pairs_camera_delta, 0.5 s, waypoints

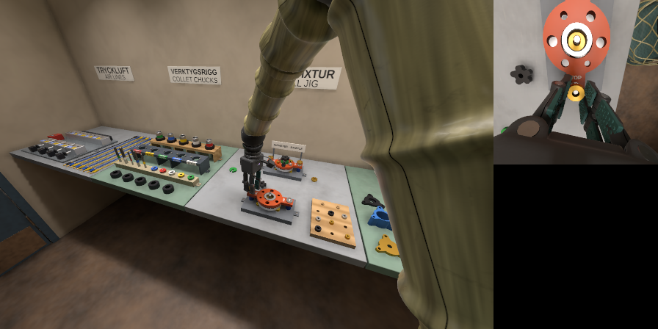R 21 93 712, 0 86 50, -59 41 -70, 25. Base. Head -2 31. Camera 535, 0 -86 -51

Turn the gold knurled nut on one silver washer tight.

position x=+0 y=+0 z=+0 rotation rx=+0.1 ry=+0.2 rz=-0.2 grip=+12 | base forward=+0 left=+0 turn_left=+0.1 | head pan=+0.1 tilt=+0.0
